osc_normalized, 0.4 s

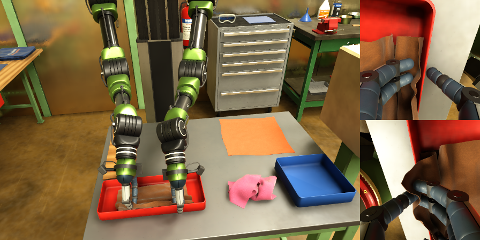R 812 -29 913, 26 0 -97, -97 -3 -26, 0, tips 0 -9 144, 12 0 145, -12 0 145. L 796 119 885, 19 3 -98, 97 15 19, 18, tips 0 18 146, 12 -17 147, -12 -17 147. Base. Camera 1353 162 1560, -84 -4 -54, -3 100 -4

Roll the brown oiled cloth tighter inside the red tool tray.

[0.000, 0.000, 0.000, 0.000, 0.000, 0.000, 1.00, 0.000, 0.000, 0.000, 0.000, 0.000, 0.000, 0.000, 0.000, 0.000, -0.010, -0.005, -0.001, 0.000, 0.000, 0.000, 0.98, 0.000, -0.053, 0.001, 0.000, 0.050, 0.000, 0.000, 0.064, 0.001, 0.000, 0.000, 0.000]
